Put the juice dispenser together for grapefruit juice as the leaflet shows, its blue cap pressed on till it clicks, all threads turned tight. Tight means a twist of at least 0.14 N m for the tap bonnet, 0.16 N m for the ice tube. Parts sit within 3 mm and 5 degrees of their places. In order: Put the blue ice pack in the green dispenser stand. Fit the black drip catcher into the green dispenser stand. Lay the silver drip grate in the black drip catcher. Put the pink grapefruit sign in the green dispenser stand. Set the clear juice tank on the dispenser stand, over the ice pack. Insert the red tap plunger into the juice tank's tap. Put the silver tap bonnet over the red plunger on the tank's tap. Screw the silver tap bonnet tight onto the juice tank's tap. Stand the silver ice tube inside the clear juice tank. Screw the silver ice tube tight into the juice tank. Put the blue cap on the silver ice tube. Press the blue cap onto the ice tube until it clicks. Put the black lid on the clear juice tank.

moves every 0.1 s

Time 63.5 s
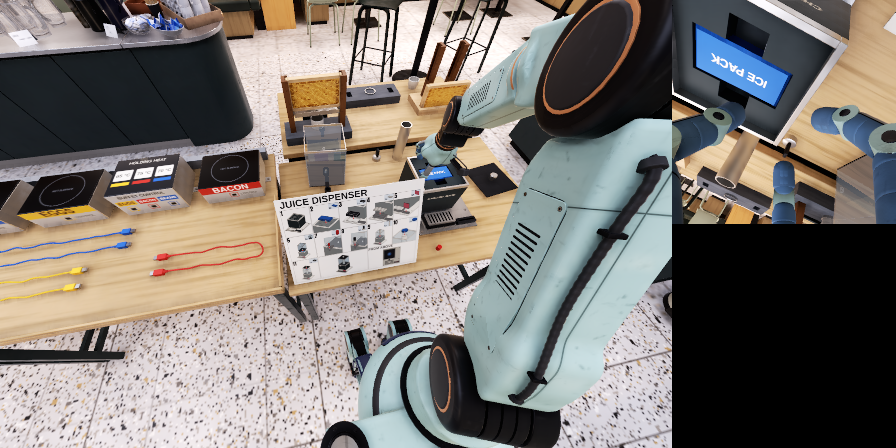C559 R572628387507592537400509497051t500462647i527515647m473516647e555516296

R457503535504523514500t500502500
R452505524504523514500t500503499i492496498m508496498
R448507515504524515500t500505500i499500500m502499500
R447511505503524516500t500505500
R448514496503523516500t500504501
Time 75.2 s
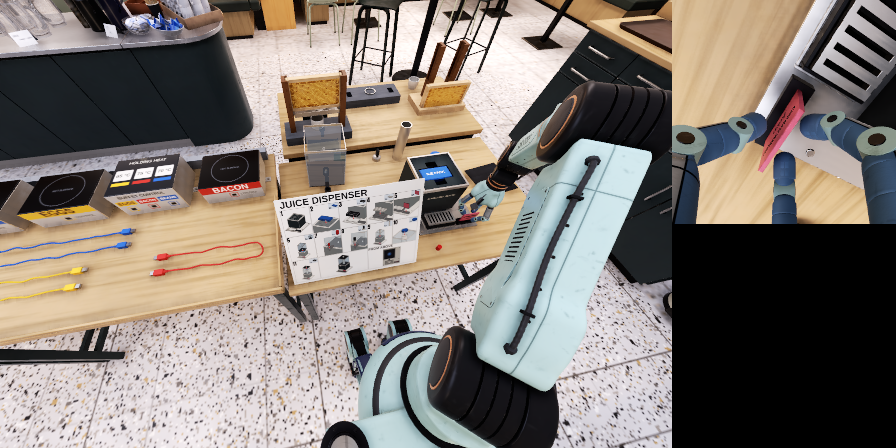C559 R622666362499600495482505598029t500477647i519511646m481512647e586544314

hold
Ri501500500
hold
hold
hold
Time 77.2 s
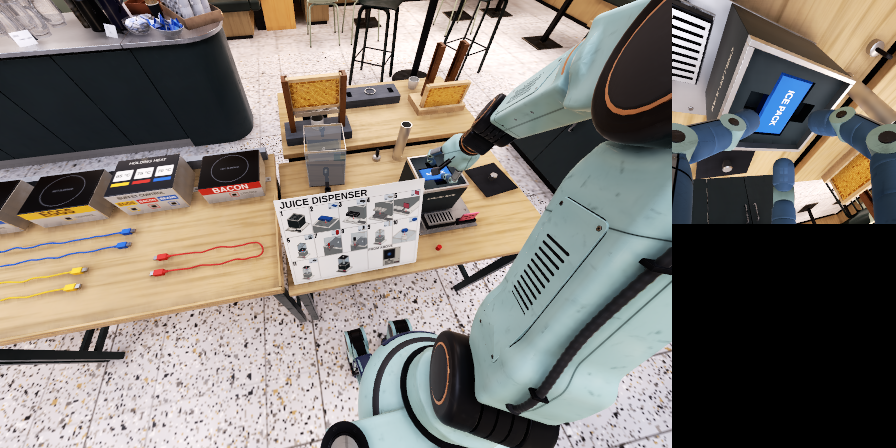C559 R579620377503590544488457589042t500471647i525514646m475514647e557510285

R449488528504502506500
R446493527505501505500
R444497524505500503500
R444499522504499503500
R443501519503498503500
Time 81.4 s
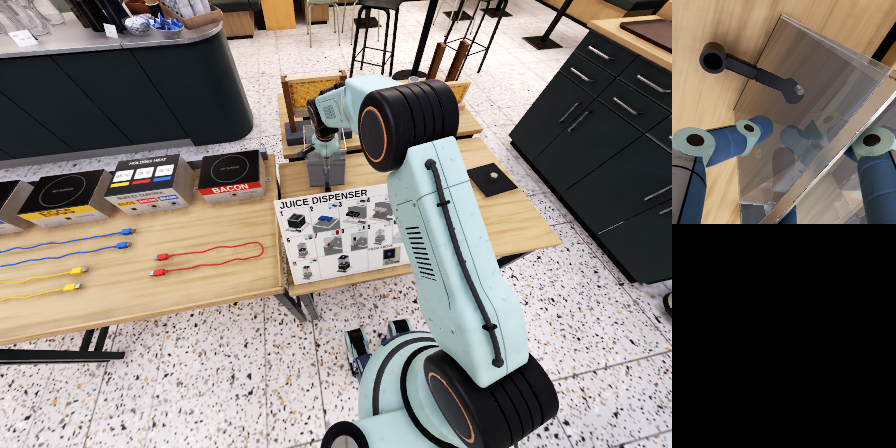C559 R491644408498595530491470595019t500483647i516509647m485508647e523545318

Rt500505500i496498500m505497500
Rt500505500i496498500m506497499
Rt500505500i496498500m506497499
Rt500505500i496497500m505497500
Rt500500499i496497500m505497500
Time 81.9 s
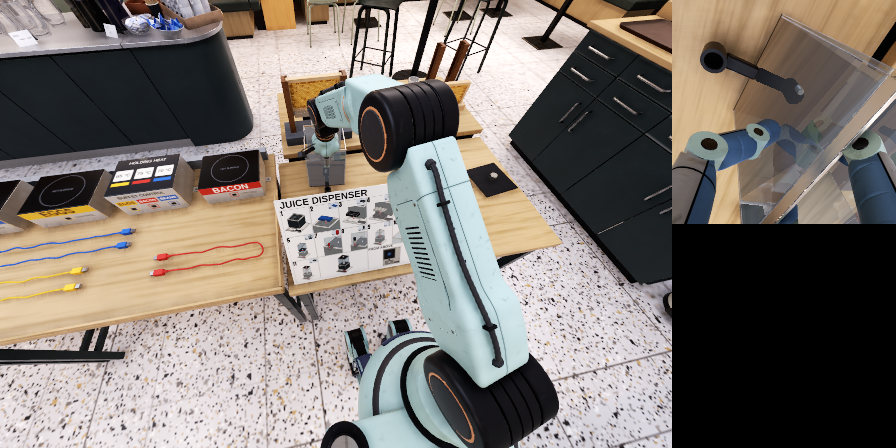C559 R491644408498595530491470595007t500488648i511506647m492506648e523545318

Rt500500499i495497500m500499499
Ri495497500
Ri495497499
Rt500504498i495496496m506496497
Rt500512494i486491490m516490491
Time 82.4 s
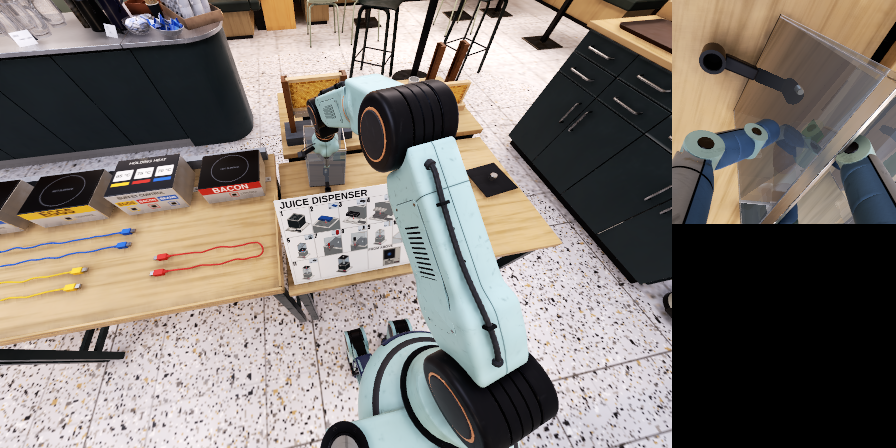C559 R491644408498596530491470595003t500488646i507505646m493505646e523545318

Rt500519489i478486482m524485482
Rt500521487i476486480m525485480
R500498500t500520488m523486481
R500495500m524486480
R500489500
R500481500
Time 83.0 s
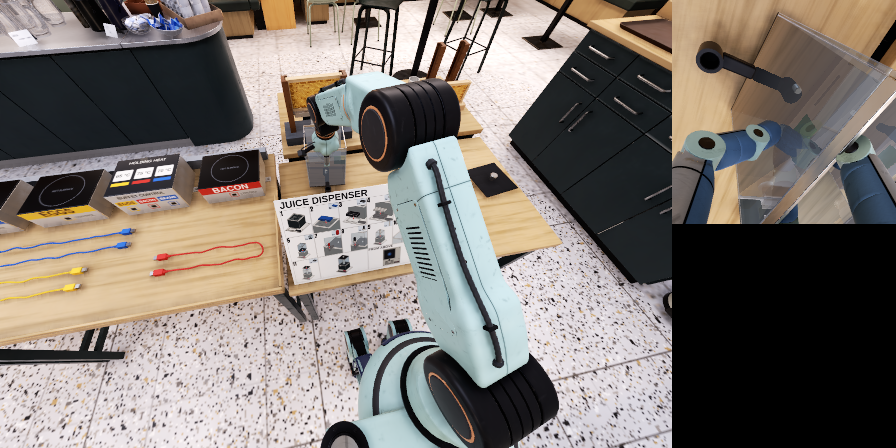C559 R491642408498596529491471595000t500489646i506503645m495503645e523545317

R500479500m523486481
R500481500
R500486499
hold
hold
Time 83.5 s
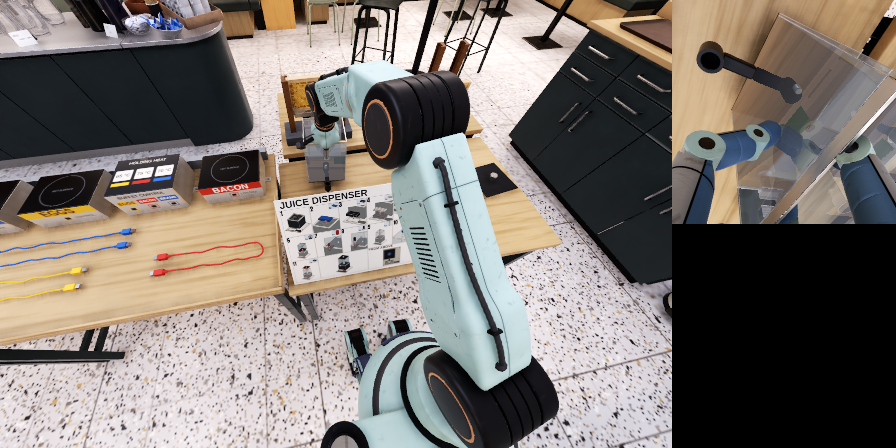C559 R491635408498596529491471595000t500489646i506503645m495503645e524542316

R500498500502500500500
hold
hold
R504495499
R509492497502500500500
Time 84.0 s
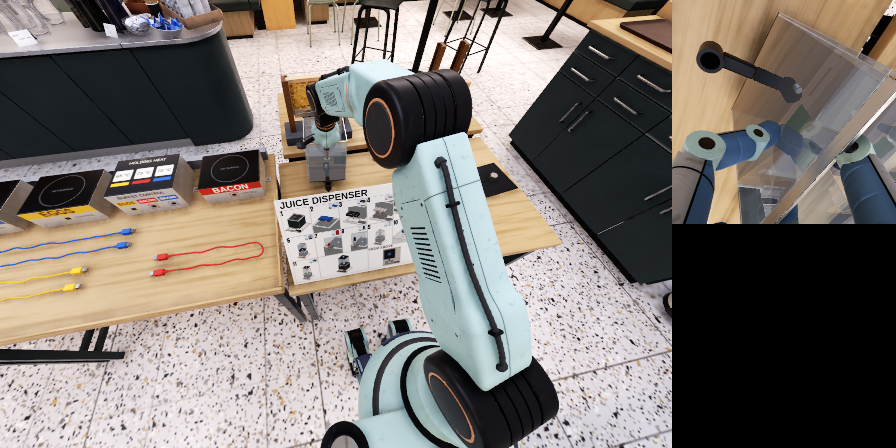C559 R492635407498596529491471595000t500489646i506503645m495503645e524541315

R517487494
R523483491
R530479489502499500500
R536476487502497499500m524486481
R540473486502496499500
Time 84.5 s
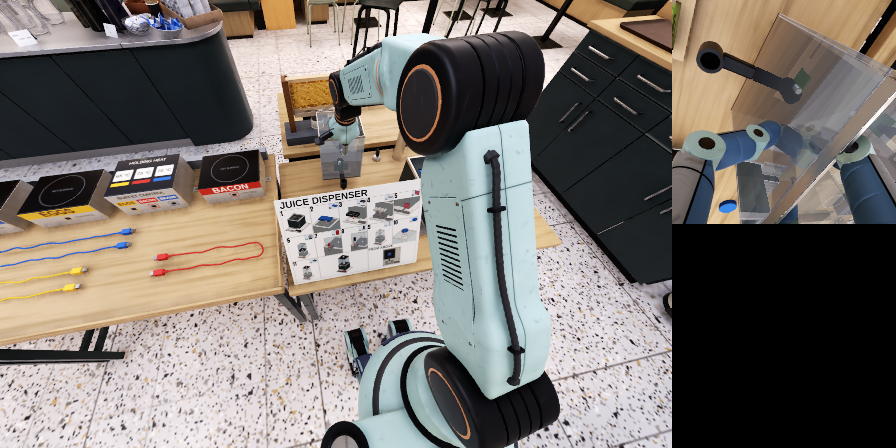C559 R506626403498595531488469594000t500489646i506503645m495503645e532530308

R539472486502496499500
R540471486502495499500
R540471486502495499500
R539473486502495498500
R539473486502495498500
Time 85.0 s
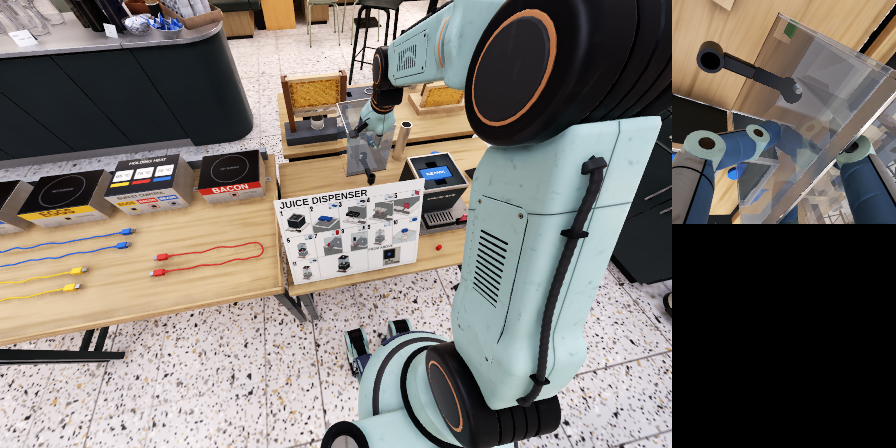C559 R529611394496595532478468592000t500489646i506503645m495503645e542517296

R540474486501495498500
R540476486501495498500
R541479486502496498500
R544480486
R545484486
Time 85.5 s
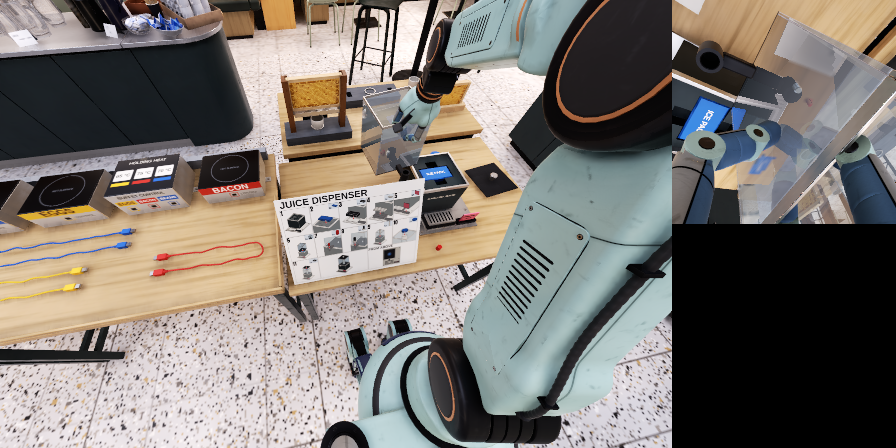C559 R552600386497595532471468590000t500489646i506503645m495503645e549510286

R546487486502502501500
R546492487502504502500
R547495487502505503500
R548499487502505503500
R548502488502504502500
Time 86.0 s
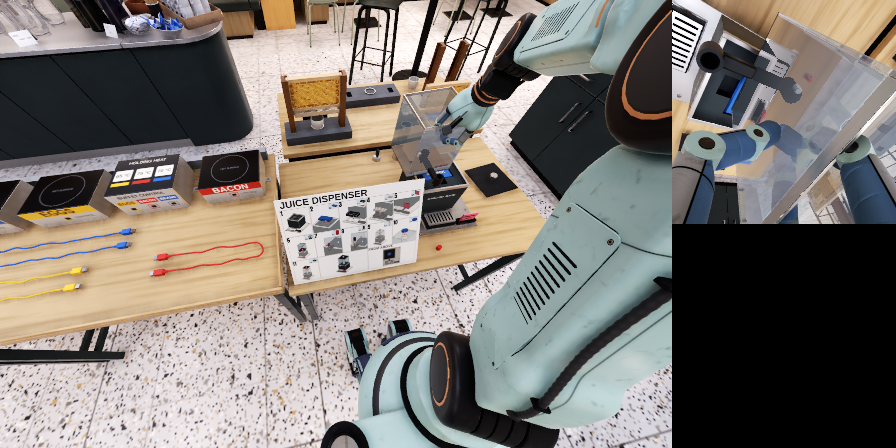C559 R577598379494594534479465591000t500489646i506503645m495503645e555508281

R544506489501503501500
R538509490
R528510493
R516510496
R507508498
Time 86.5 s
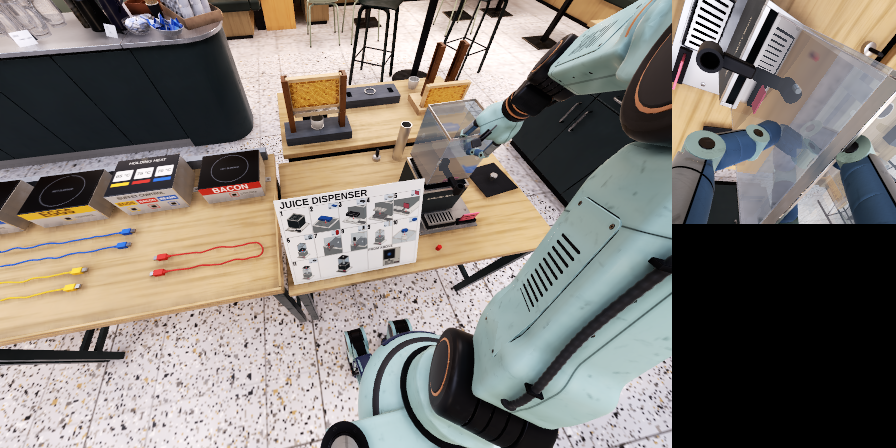C559 R593604375494594534481466592000t500489646i506503645m495503645e561509283

R503505499
R501501499
hold
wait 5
R499497500
hold
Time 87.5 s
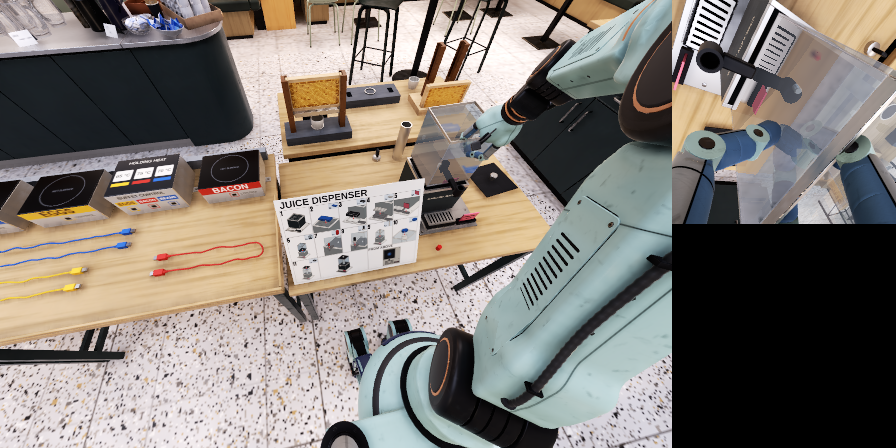C559 R593605375495594534481466592000t500489646i506503645m495503645e561510283

hold
R500498499
R501500499502501500500
R501503500
R501504500501501500500
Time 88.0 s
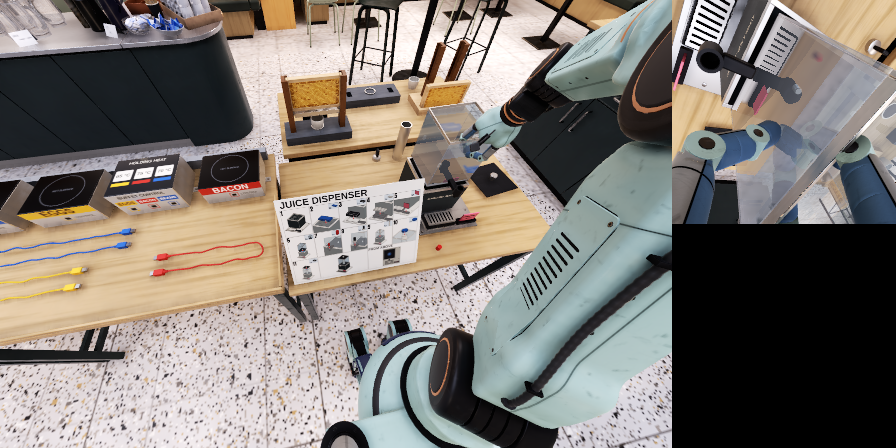C559 R593606376495594534482465592000t500489646i506503645m495503645e561510284

R501504500
R500502499
R498500497
R497498496
R498498496
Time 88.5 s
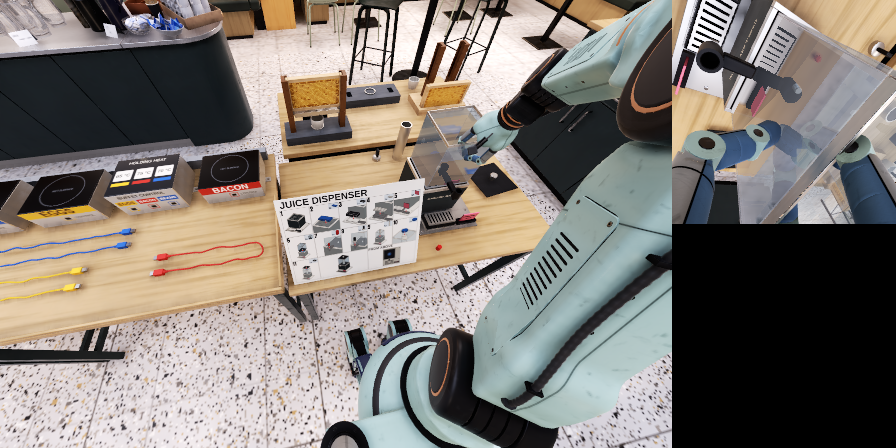C559 R593608375496594534482466592000t500489646i506503645m495503645e561510284

R499499498501500501500
R501500501500500501500
R502501503499500502500
R502503504
R502503503500500501500
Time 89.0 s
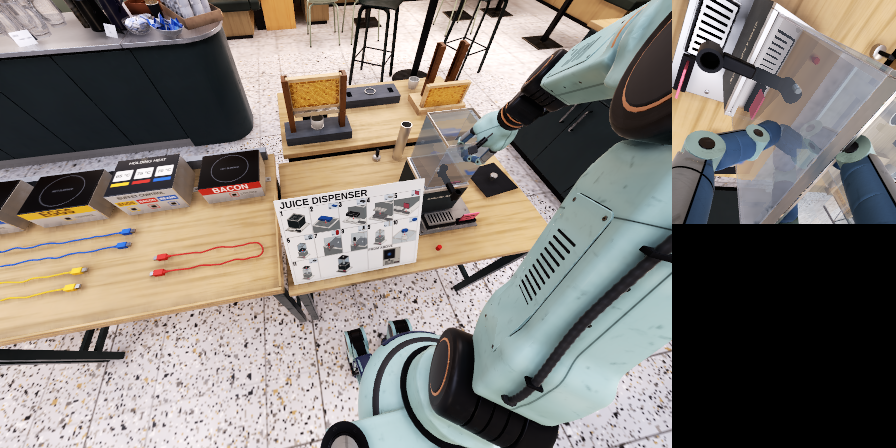C559 R594609375494595532483468593000t500489646i506503645m495503645e562511286

R501502501
R500501500
hold
hold
R500500500500500500500t500515491i482489486m518489486
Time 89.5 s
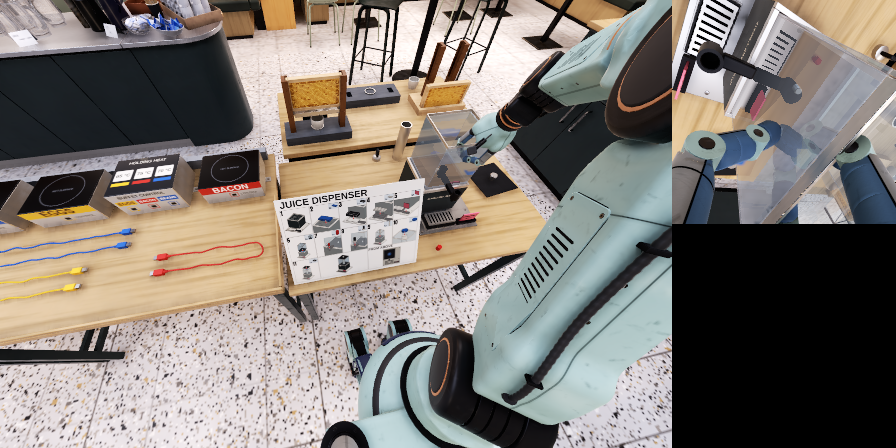C559 R594610376494595531483468593000t500489646i506503645m495503645e563512287

Rt500505497i493496496m507496496
Rt500499500i501500500m499500500
Rt500497500i503502500m497501500
Rt500495500i504502500m496502500
Rt500486500i514508500m485508500
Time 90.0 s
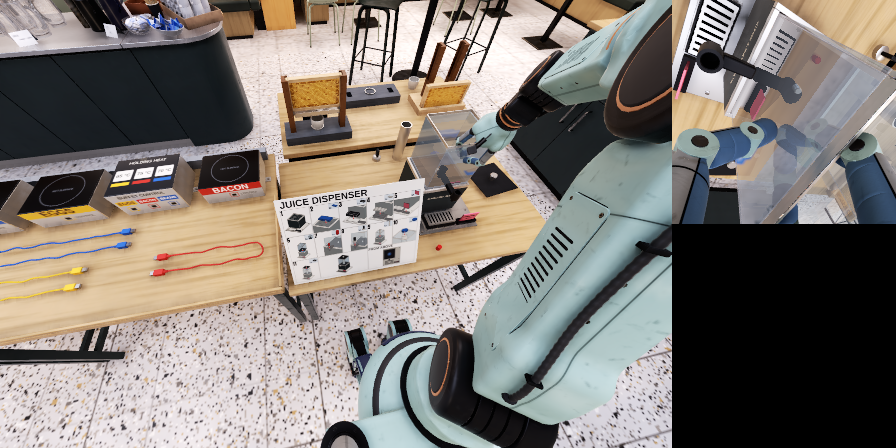C559 R594610376494595531483469593009t500484646i509506646m492506646e563512287

Rt500488501i516509500m483509500
Rt500494500i511506500m487507500
Ri504502500m495502500
Ri500499501m500499501
Ri499499501
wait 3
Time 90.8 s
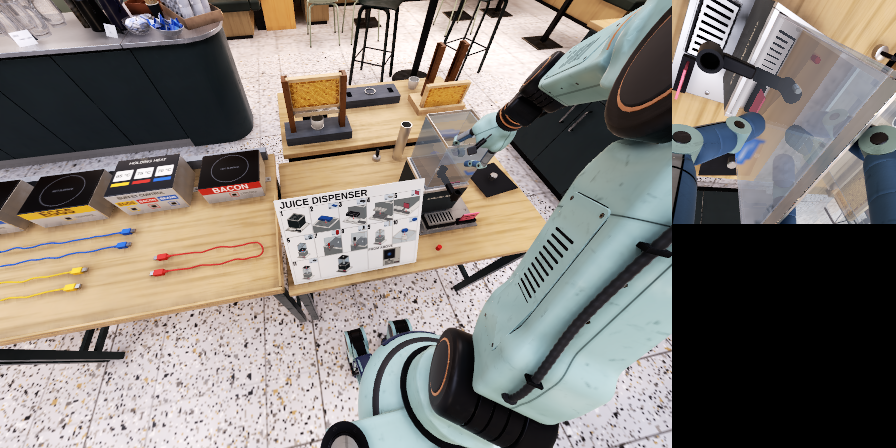C559 R594610376494595531483468593033t500475646i521512647m479512647e563512287

R500495500
R501489500i501501500m500501500
R501477499501501497500
R501467498502502494500
R501462490504503492500
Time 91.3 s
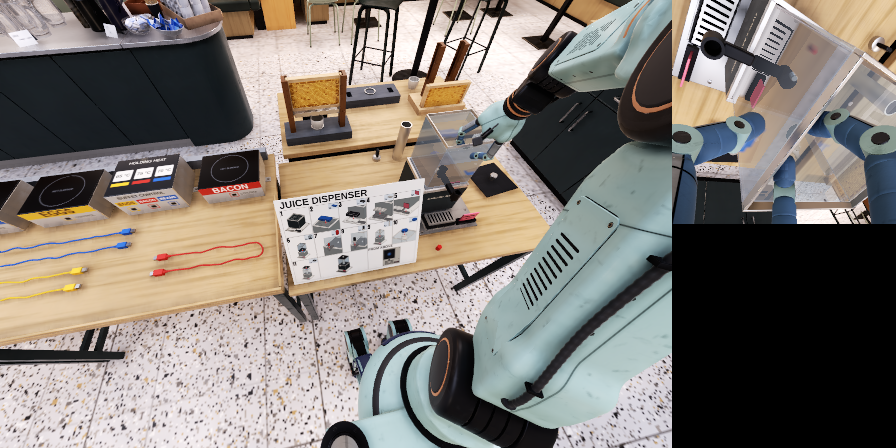C559 R594601375498594533483468593034t500475646i522513647m479513647e560509282

R501466480506503490500
R500489465507502491500
R499515455506500494500
R496536459503499497500
R494548469499499498500
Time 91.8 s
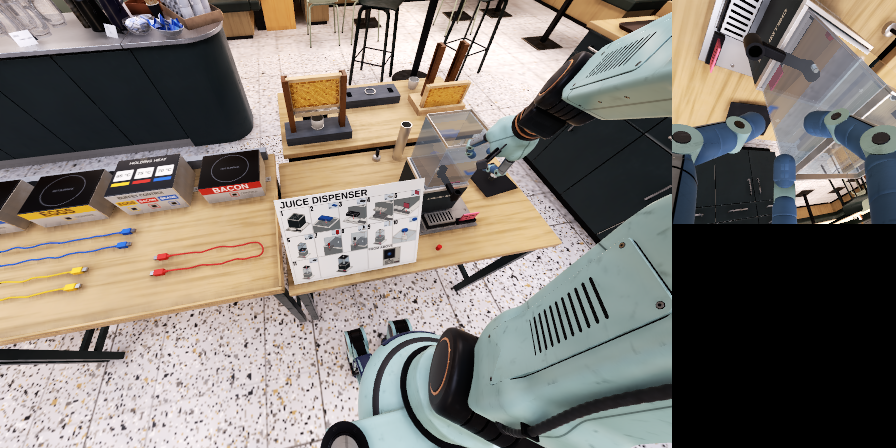C559 R595598360511590542480460590034t500475646i522513647m479513647e552502265

R493553479496500498500
R493555484494500499500
R495553484492500501500
R498552482490500502500
R500554479486500504500
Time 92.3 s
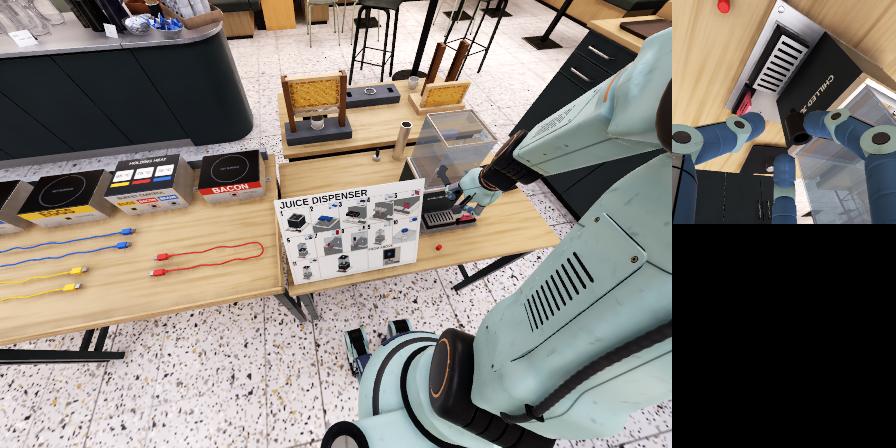C559 R591627348511594533479469593034t500475646i522513647m479513647e557506276

R501554477483500506500
R501552478482500506500
R501550480483500505500
R500542484487501504500
R500532489492501502500
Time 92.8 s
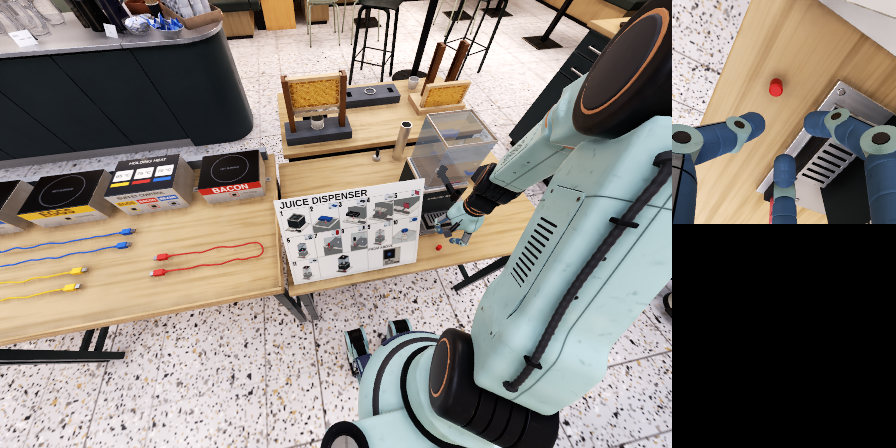C559 R591655336502600504481497598034t500475646i522513647m479513647e567519297

R500522493496500501500
R500513496
R500506498
hold
hold
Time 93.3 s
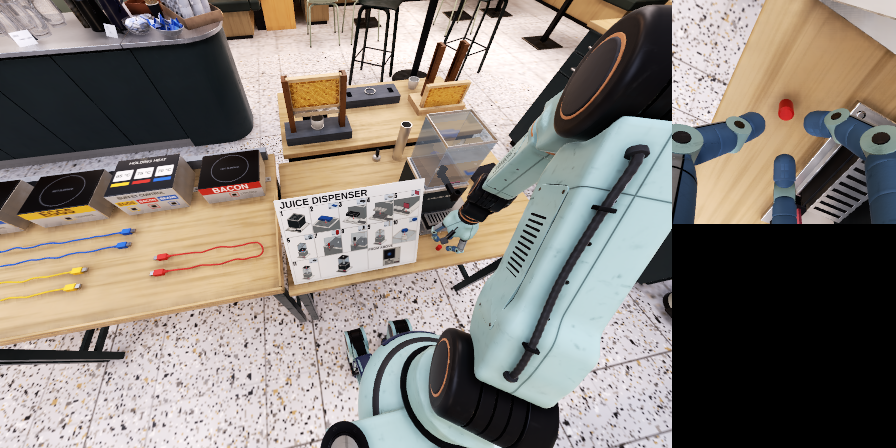C559 R591664333500600498481502598034t500475646i522513647m479513647e570523302

R500504501
R500508501
R500514501
R500517501
R500519500
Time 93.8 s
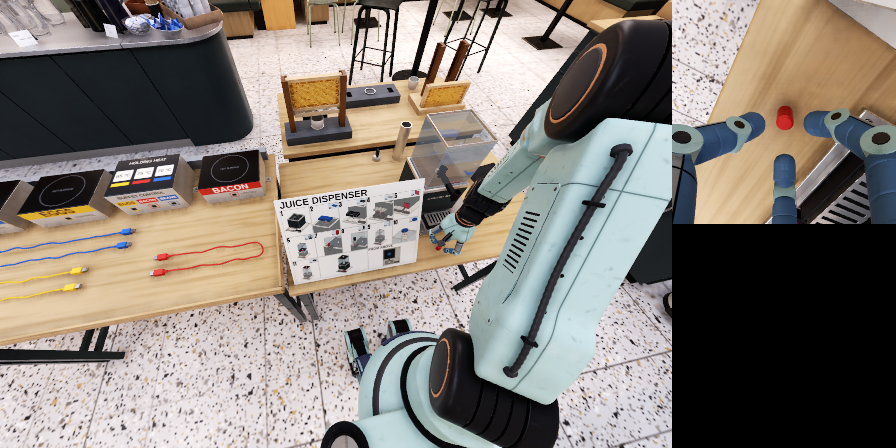C559 R591668333500600498481502598034t500475646i522513647m479513647e571527306

R500517500
R500511500
R500506500
hold
hold
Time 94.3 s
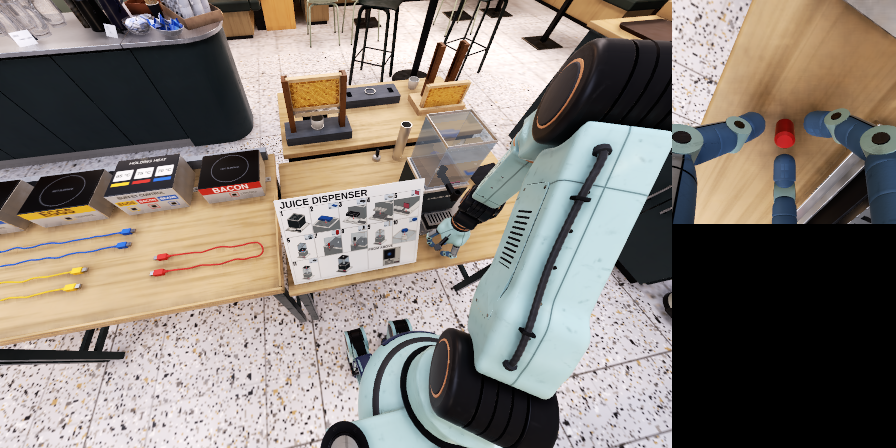C559 R591675333500600499481501598034t500475646i522513647m479513647e573531309

R500500500t500504501i495497500m504497500
hold
Rt500504501i495497500m505497500
Rt500506500i495497500m505497500
Rt500506500i495497500m505497500
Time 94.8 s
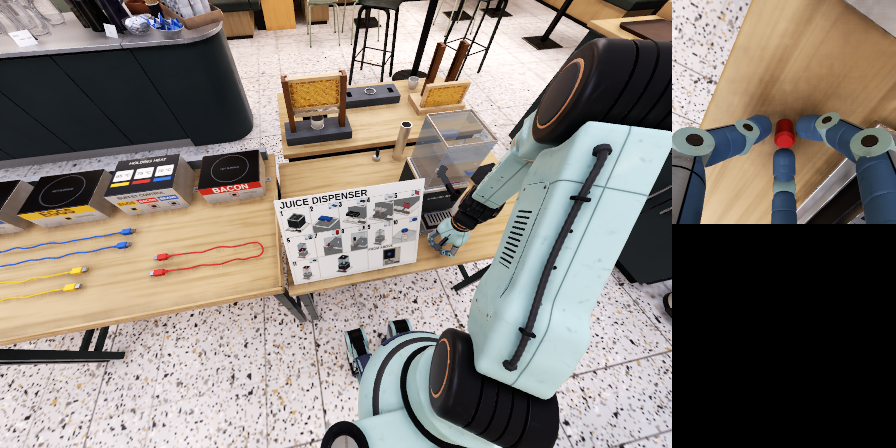C559 R591675333500600499481501598022t500481647i517510647m484510647e573531309

Rt500506500i495497500m505497500
Rt500506500i495497500m505497500
Rt500506499i494497499m505497499
Rt500503498i496498498m503498498
Rt500506496i492495495m508495495
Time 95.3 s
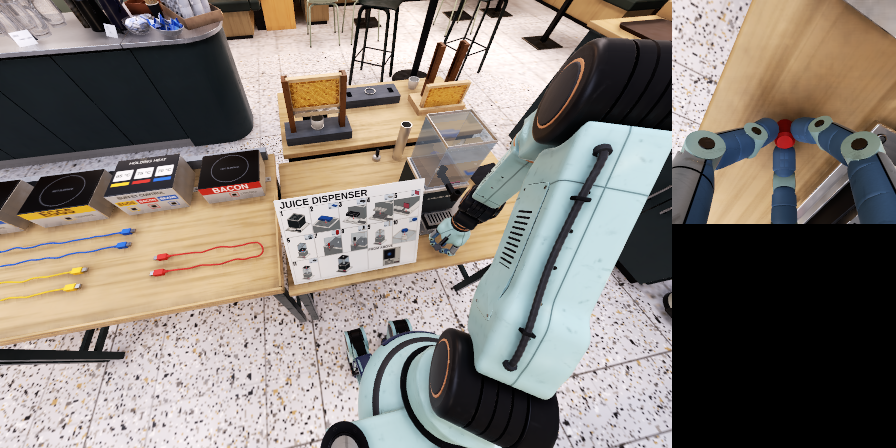C559 R591675333500600499481501598012t500487647i512507648m488507647e573531309

Rt500509495i488493493m512493493
Ri488493493m512493493
hold
R500498500
R500494500
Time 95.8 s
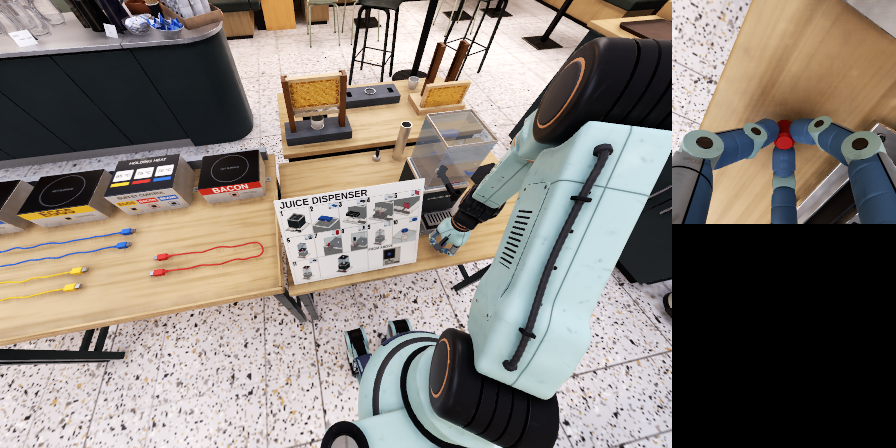C559 R591674333500600499481501598011t500487647i511507647m488507647e573531309

R500488500
R500484500
R500486500
R500489500
hold
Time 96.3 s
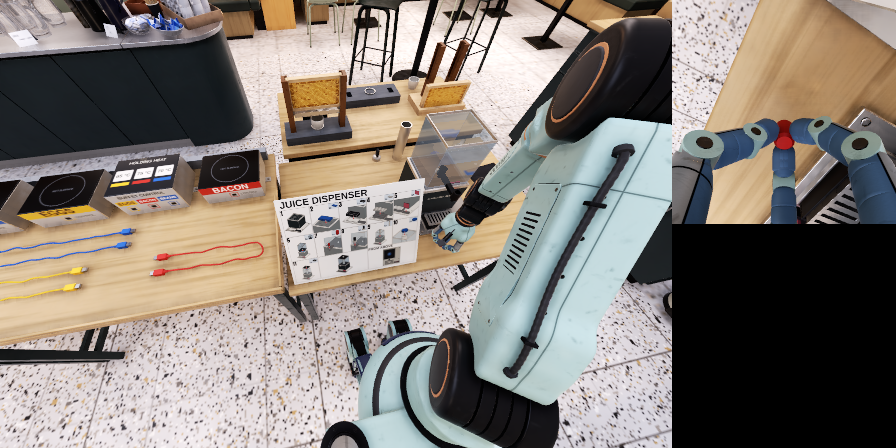C559 R591668334500600499481501598010t500487647i511507647m488507647e571526305

R500498500
hold
hold
R501495501
R502488503
R502479506
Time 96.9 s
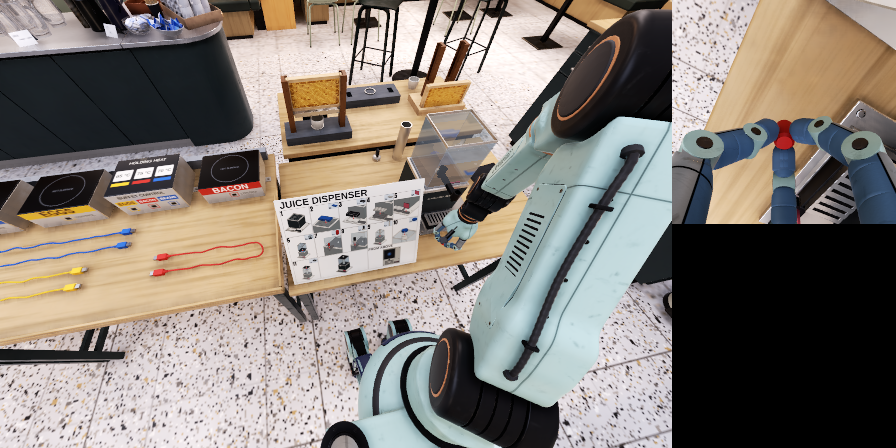C559 R591664334500600499481501598010t500487647i511507647m488507647e570524303

R503471510500501500500
R505460513499503501500
R507452516499503501500
R506450518500503501500
R505448519
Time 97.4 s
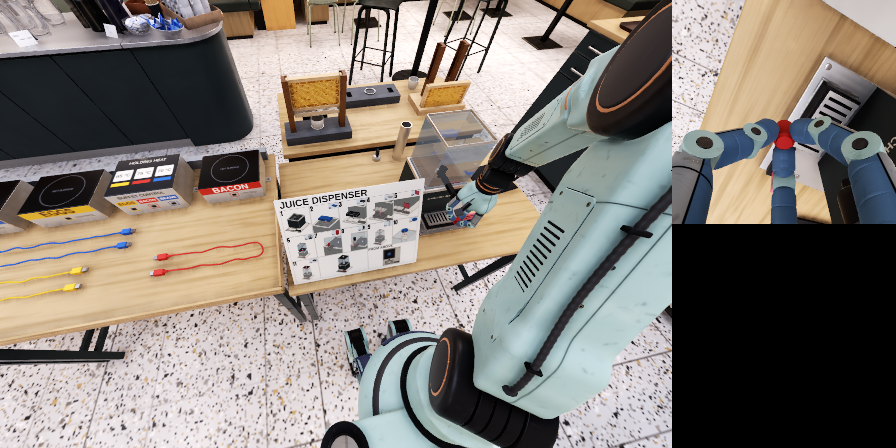C559 R594640342499600498486502599010t500487647i511507647m488507647e566515292

R504449523i489492493m511494494
R504454527501499501500
R503470532501497501500
R502487535500497501500
R501504529499497501500
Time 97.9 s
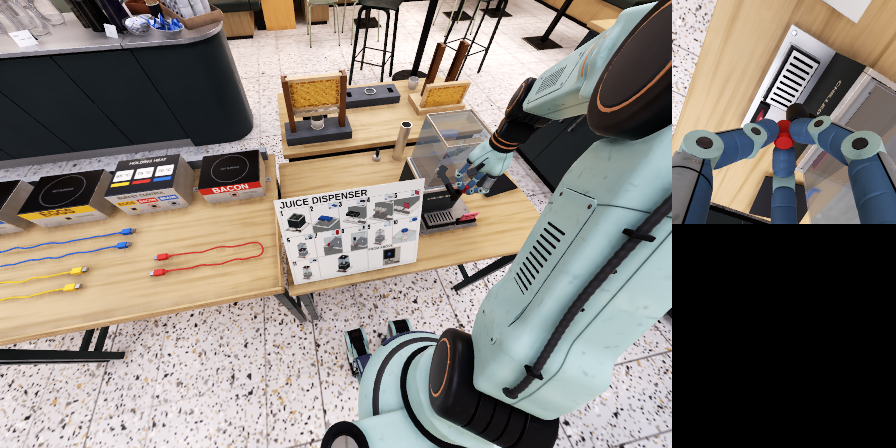C559 R596623358498600498483501599010t500487647i511506647m488507647e564514291

R501513519499498500500
R501513509
R500508503500500500500
hold
hold
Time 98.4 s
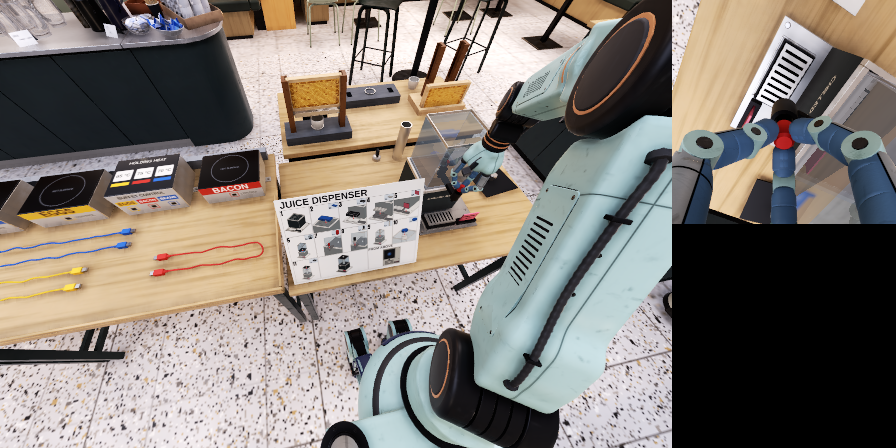C559 R596628362498600497482502598010t500487647i511506647m488507647e566519297

hold
R500501500
R500503500
R500505500
R500506500
R500507500
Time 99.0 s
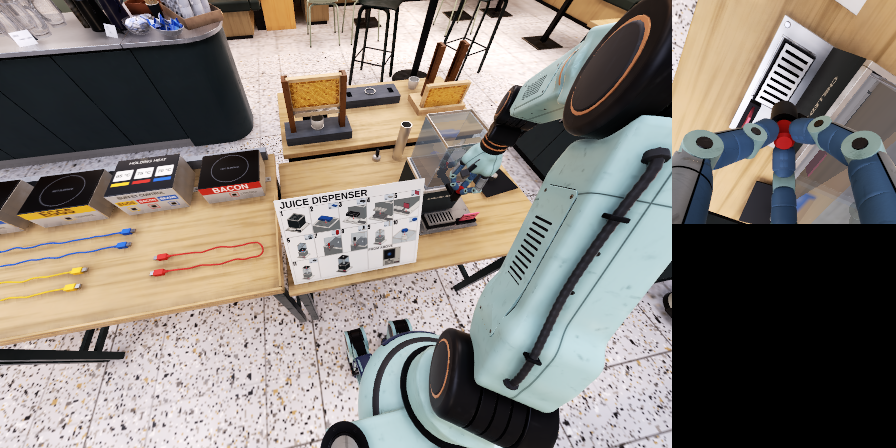C559 R596630362498600497482502598010t500487647i511506647m488507647e567519298

R500508500
R500506500
R499504500
hold
R500502500
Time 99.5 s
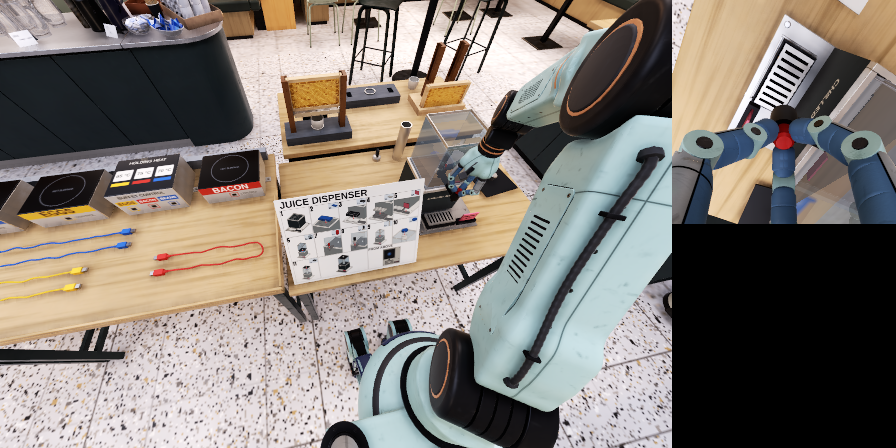C559 R596632362498600498482502598010t500487647i512506647m489506646e567520299

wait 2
Rt500507497i492495496m508496496
Rt500502499i497498499m503499499
Rt500499500i501501500m499501500
Rt500497500i503502500m497502500
Rt500495500i505503500m495503500
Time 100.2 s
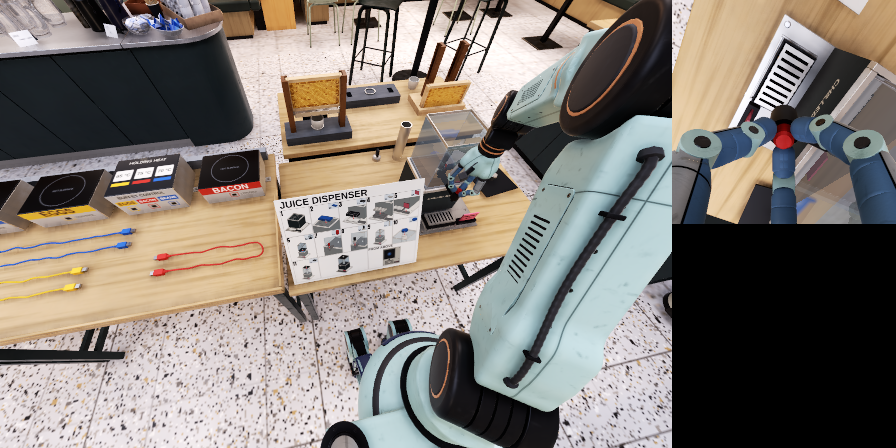C559 R596632362498600498482502598014t500485647i514507647m488507646e567520299

Rt500493500i506504500m493504501
Rt500495500i504503500m491505502
Rt500498500m491505502
R500500500m497502501
Rm501500500
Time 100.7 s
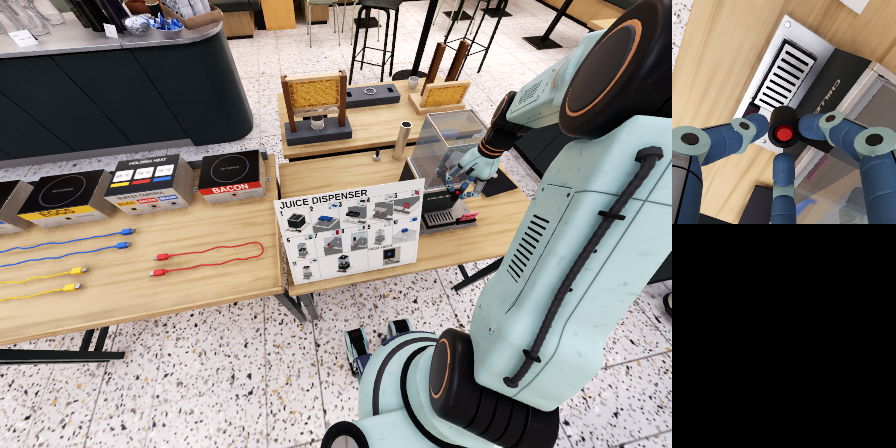C559 R596633362498600497482502598028t500479647i519511647m480512647e567520299

hold
Rm502499500
hold
R500499500
R500494499501500500500
R501487497503500500500t500495500i504502500m496502500
R502479491507500500500i505503500m495503500
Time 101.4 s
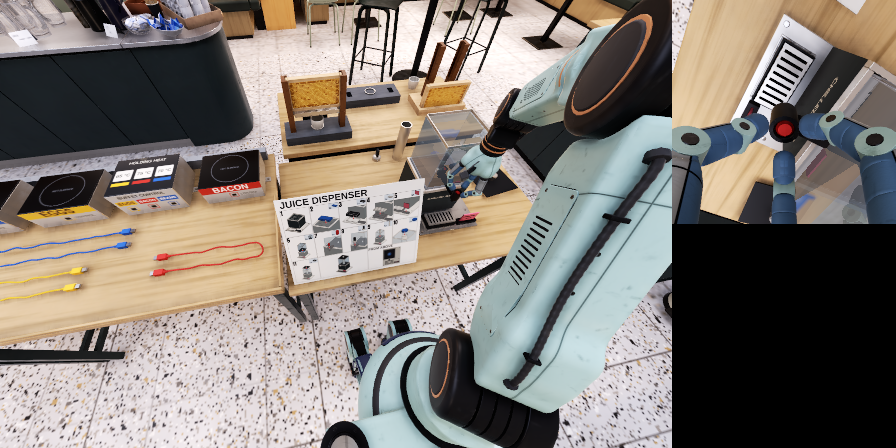C559 R596630361498600500482500598028t500478647i519511647m481511647e566518297

R503472486512501499500
R501460490514501497500
R499449497514501494500
R498444502515500492500
R497444503515500491500
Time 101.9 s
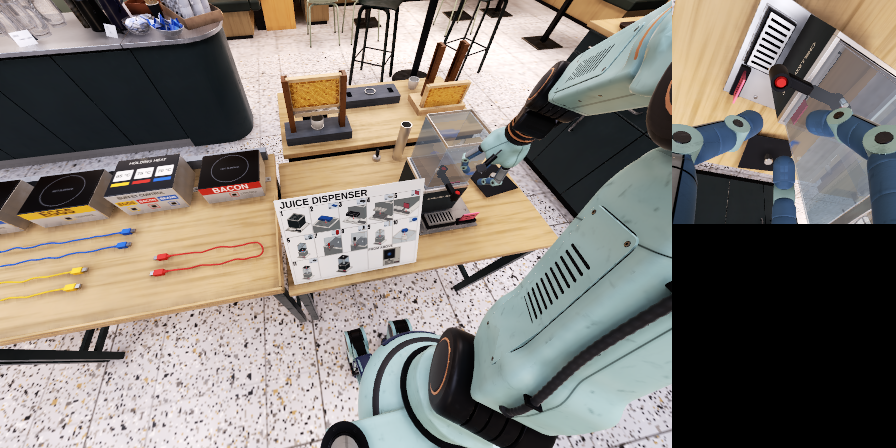C559 R597607359506597525481476595038t500474647i523514647m477514647e557506275

R498444503515500491500
R498444503514500492500
R498451503511500494500
R499460503508500496500
R500474503505500498500
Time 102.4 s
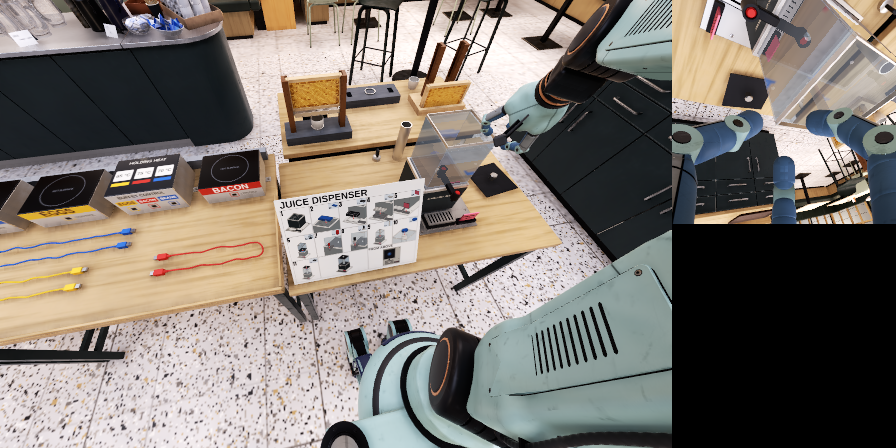C559 R596579361518587546477458588038t500474647i523514647m477514647e548501257

R500488503
R500496502501500500500
hold
hold
hold
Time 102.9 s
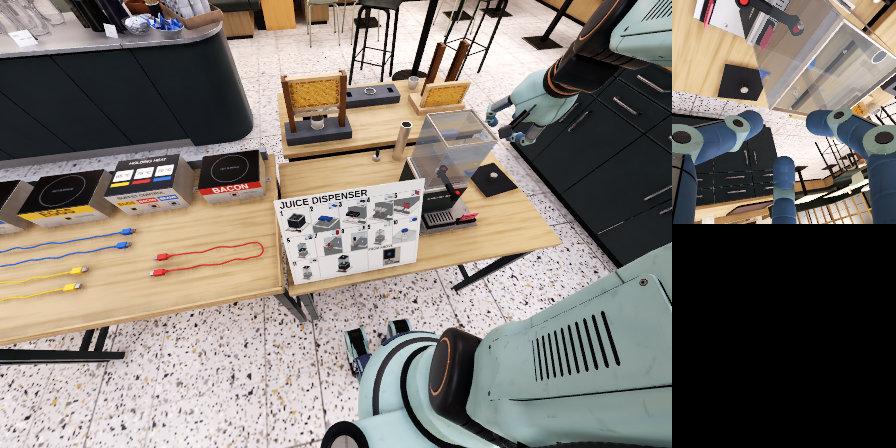C559 R596576362519586548477456587038t500474647i523514647m477514647e548500256

hold
R501501501
hold
R500501500
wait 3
B501499500
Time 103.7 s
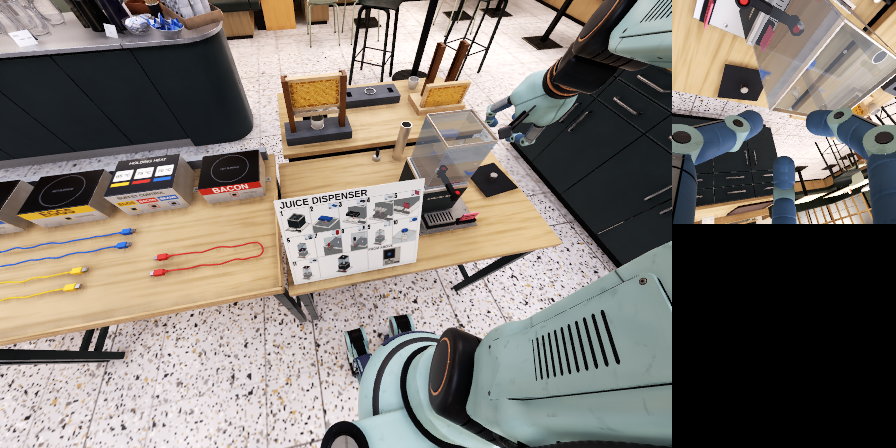C559 R596576362519586548477456587038t500474647i523514647m477514647e548501256

B503495500
B506490500
B510484500
B513478500
B516474500
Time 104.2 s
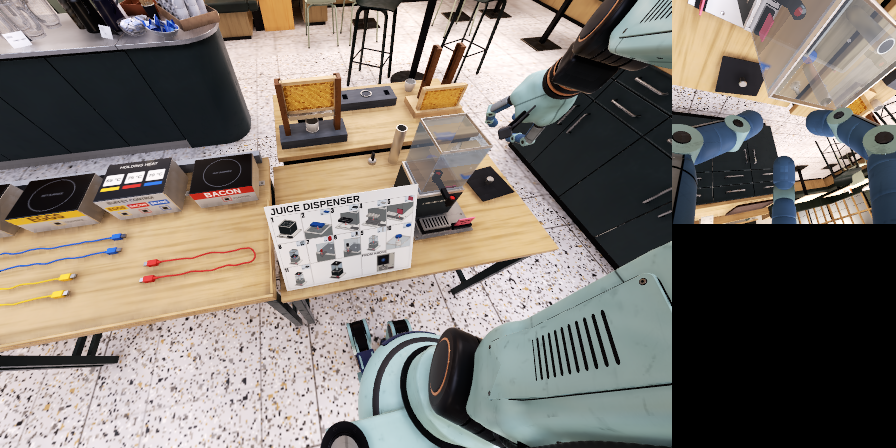C559 R596576362519586548477456587038t500474647i523514647m477514647e547500255

B518470500
B520468500
B521465500
B522464500
B522464500
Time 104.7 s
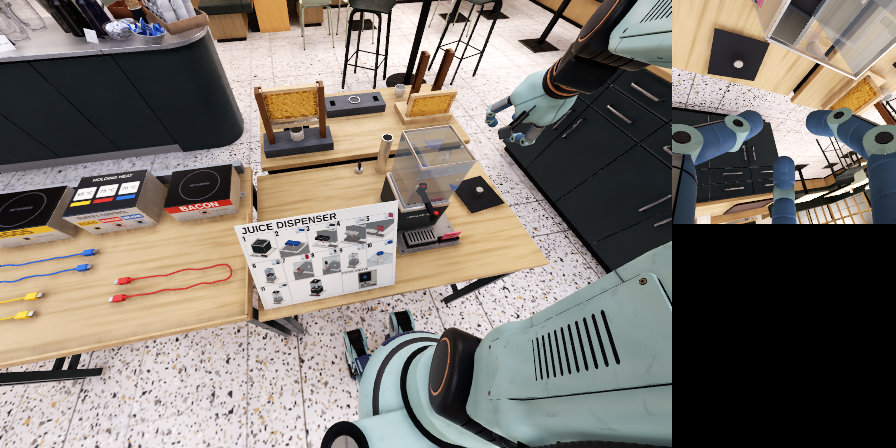C559 R596576362519586548477456587038t500474647i523514647m477514647e546501254

B521466501
B520467501
B518470500
B516474500
B514477500
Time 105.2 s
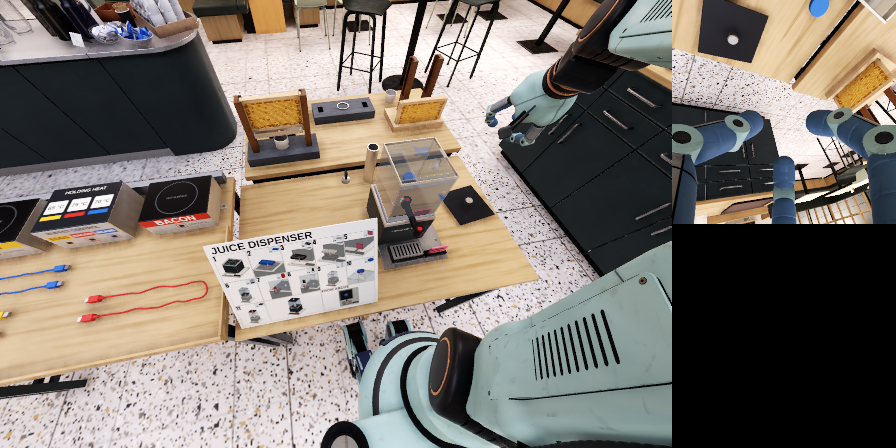C559 R596576362518586548477456587038t500474647i523514647m477514647e547501255

B511482500
B507488500
B504493500
hold
hold
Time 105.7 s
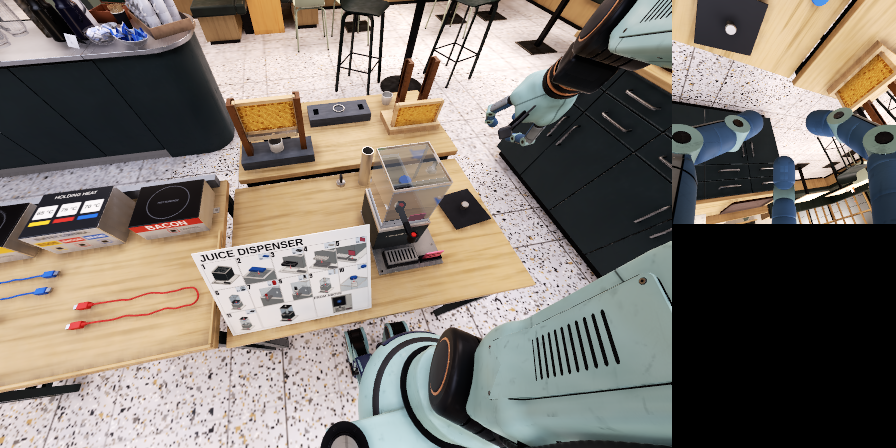C559 R596576362518586548477456587038t500474647i523514647m477514647e548501256

hold
hold
hold
R495500503
R488501506
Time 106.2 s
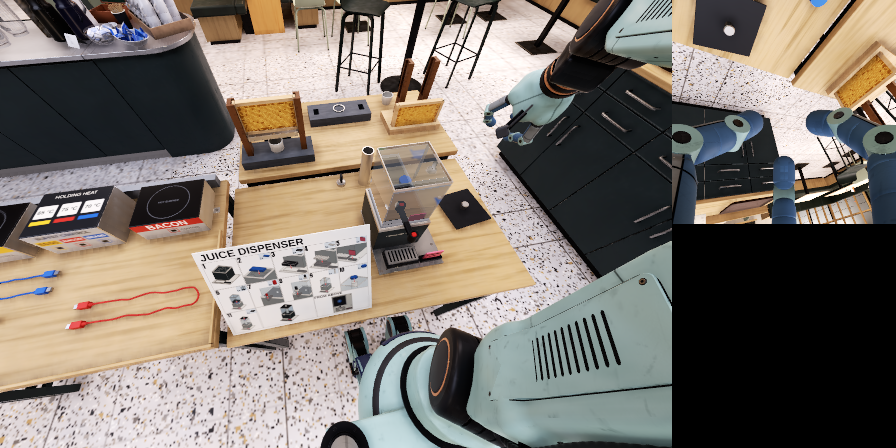C559 R595576363519586548477456587038t500474647i523514647m477514647e548501256

R481503512501499501500
R474505519503498502500
R467509527504497503500
R462511534505496504500
R459513538504495504500
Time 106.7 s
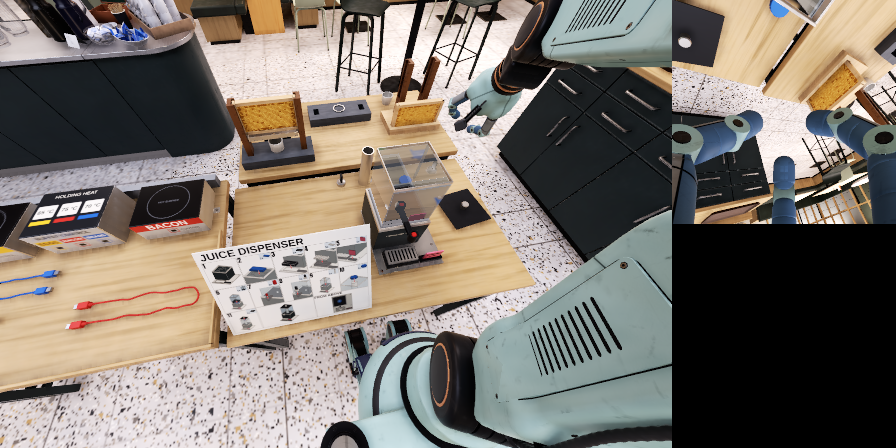C559 R578580377512583554475450583038t500474647i523514647m477514647e550501261

R458513538503495504500
R456513537501495505500
R455514535500495505500
R455517531499495504500
R454521527498495503500
